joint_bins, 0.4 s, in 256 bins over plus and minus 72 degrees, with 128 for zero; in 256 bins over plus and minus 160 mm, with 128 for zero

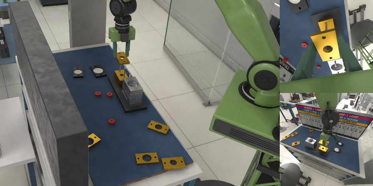R joints 3 40 125 9 19 29, 691 -21 166, -5 6 -100, -66 -75 -1, 47. Torso joints 813. Base. Camera 83 1128 973, 31 -72 -62, -88 -46 9

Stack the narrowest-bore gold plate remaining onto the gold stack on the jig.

128 128 130 129 126 127 92 128 128 128 128
